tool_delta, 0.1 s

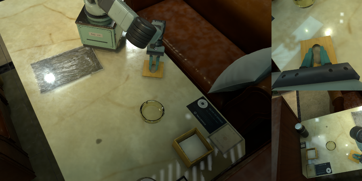R 101 1016 794, -9 77 -63, -99 -1 14, 25. Camera 1038, 0 85 53, 100 0 0

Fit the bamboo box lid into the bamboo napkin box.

R511500487500500500504
